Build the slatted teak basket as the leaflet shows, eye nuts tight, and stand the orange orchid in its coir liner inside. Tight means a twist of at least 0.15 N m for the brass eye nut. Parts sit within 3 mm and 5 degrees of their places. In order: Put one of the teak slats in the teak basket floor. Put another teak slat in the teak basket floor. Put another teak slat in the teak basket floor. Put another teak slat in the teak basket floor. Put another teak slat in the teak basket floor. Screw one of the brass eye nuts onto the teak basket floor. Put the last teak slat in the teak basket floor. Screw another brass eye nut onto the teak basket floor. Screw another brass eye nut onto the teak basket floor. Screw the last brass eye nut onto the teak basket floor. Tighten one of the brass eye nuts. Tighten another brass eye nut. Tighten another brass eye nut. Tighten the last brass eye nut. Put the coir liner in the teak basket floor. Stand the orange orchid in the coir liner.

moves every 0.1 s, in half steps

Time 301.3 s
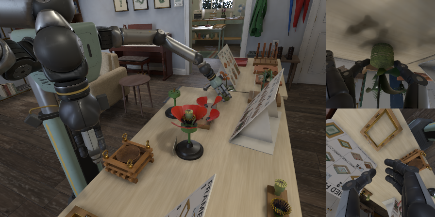C528 R452573333501600499452502588021t500480645i523518647m500519647r477518647e378491339 L596640548562578492512501599054t500540645i523398630m500468647r477402633e487543564

Lt500490499i500506505m500509498r500506505
Li500506505r500506505
Lt500492499i500506505m500510498r500506504
Li500507505
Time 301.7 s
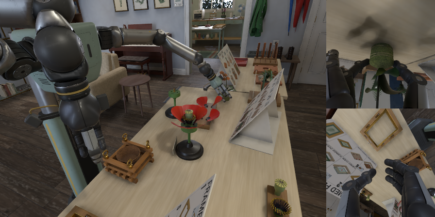C528 R453573334501600499452502588021t500480645i523518647m500519647r477518647e378491339 L596640548562578492512501599052t500538645i523406636m500468647r477408638e487543564

Li500507504r500503502
Li500507504r500505503
Li500507504r500505503
Li500507504r500504502
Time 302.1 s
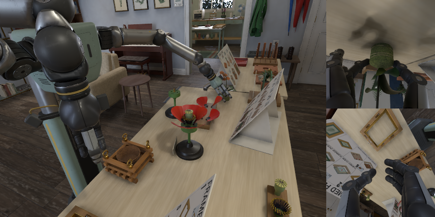C528 R453573334501600499452502588021t500480645i523518647m500519647r477518647e378491339 L596640548562578492512501599052t500538645i523414641m500468647r477413641e487543564

Li500507504r500503502
hold
Li500504502r500503501
L498494500r500501500
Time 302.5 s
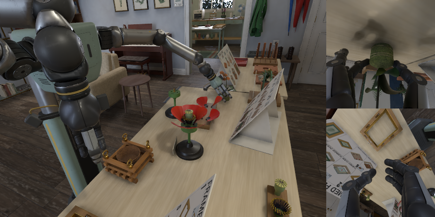C528 R453573334501600499452502588021t500480645i523518647m500519647r477518647e378491339 L596640548562578492512501599052t500538645i523420645m500468647r477416643e487543564

L498486500
L496472499500502500500r500502501
L494450501
L490426500500504500500
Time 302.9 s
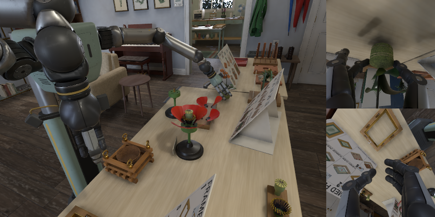C528 R453573334501600499452501588021t500480645i523518647m500519647r477518647e378491339 L596634548562578492513501599052t500538645i523421645m500468647r477418644e486540567

L475412492500510500500
L459408480500514500500
L444422466500518500500
L433438451500522500500
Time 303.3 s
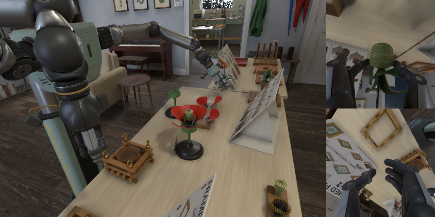C528 R452573334501600499452501588021t500480645i523518647m500519647r477518647e378491339 L588617544561578486522500597052t500538645i523421645m500468647r477420644e478532578

L426454441500522500500
L423466436500522502500e466490531
L419472434500524502500e472492524
L419476434500524500500
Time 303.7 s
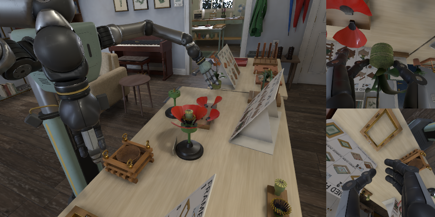C528 R453573334501600499452501588021t500480645i523518647m500519647r477518647e378491339 L574609532558578477536500593052t500538645i523422645m500468647r477420644e469530587

L419482434500524500500
L421484434500524502500
L422486432500524502500
L420486430498524500500
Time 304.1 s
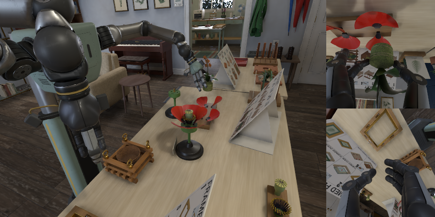C528 R452573334501600499452502588021t500480645i523518647m500519647r477518647e378491339 L555605516552578467554500584052t500538645i523422645m500468647r477420644e464531591

L418488429498524500500
L420488432500524500500
L422488432500524502500
L420488432500524502500
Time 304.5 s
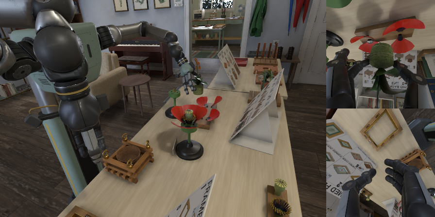C528 R452573334501600499452502588021t500480645i523518647m500519647r477518647e378491339 L538603501546578458568500573052t500538645i523422645m500468647r477420644e463532592

L421488434500524500500
L421490434500522500500e518490486
L422490432500522500500e521486482
L422488432498524500500e525486479
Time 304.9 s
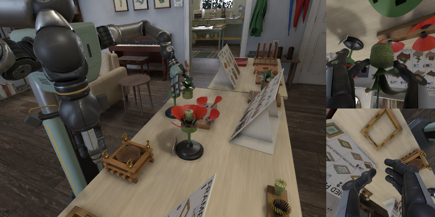C528 R452573333501600499452502588021t500480645i523518647m500519647r477518647e378491339 L523601488539578452578499563052t500538645i523422645m500468647r477420644e465530590

L420490432500524502500e531486474
L422490432500524500500e536482468
L422494432500524500500e543480459
L422494430500524500500e546482453
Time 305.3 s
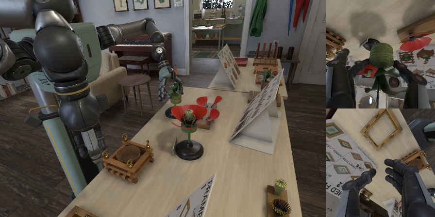C528 R452573333501600499452502588021t500480645i523518647m500519647r477518647e378491339 L504600471529578445589499546052t500538645i523422645m500468647r477420644e473526583

L422496428500524502500e551480442
L429498428498524500500e550480436
L432500422498524500500
L435502421500522500500
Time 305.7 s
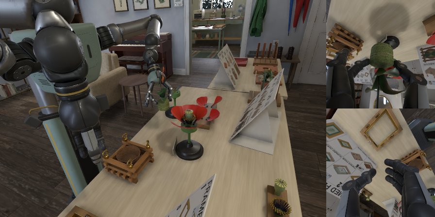C528 R452573333501600499452502588021t500480645i523518647m500519647r477518647e378491339 L488600455519578441596499529052t500538645i523422645m500468647r477420644e484522569

L435506417500522500500
L437508417500522502500e547490396
L438508415500524502500e540492390
L439510418498522500500e533500397
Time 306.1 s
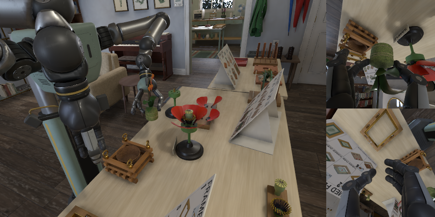C528 R452573333501600499452502588021t500480645i523518647m500519647r477518647e378491339 L475602436508579439599500513052t500538645i523422645m500468647r477420644e494520547

L437512419498522500500e525506393
L439512420500522500500e518510391
L439516418500522500500e511512394
L443518421498522500500e503514400
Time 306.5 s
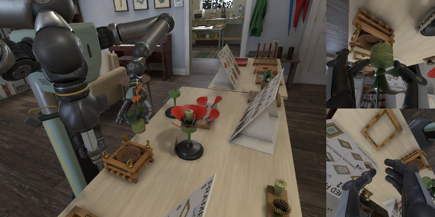C528 R452573333501600499452501588021t500480645i523518647m500519647r477518647e378491339 L461606418498579438600500497052t500538645i523422645m500468647r477420644e499521523

L447526428498520500500
L453534439500516500500
L468542462500512500500
L480544479
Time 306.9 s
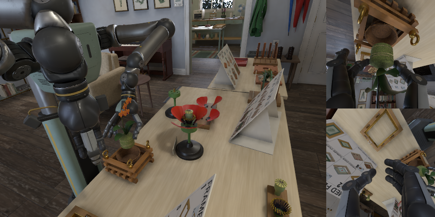C528 R452573333501600499452501588021t500480645i523518647m500519647r477518647e378491339 L452613404491579439599500484052t500538645i523422645m500468647r477420644e498527506

L493534494498502500500
L500520502
hold
L500500502
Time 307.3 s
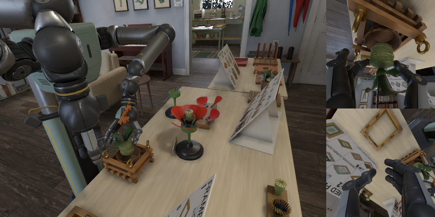C528 R452573333501600499452501588021t500480645i523518647m500519647r477518647e378491339 L451619403490579439599499483052t500538645i523422645m500468647r477420644e498532504

hold
hold
hold
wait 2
L499498504
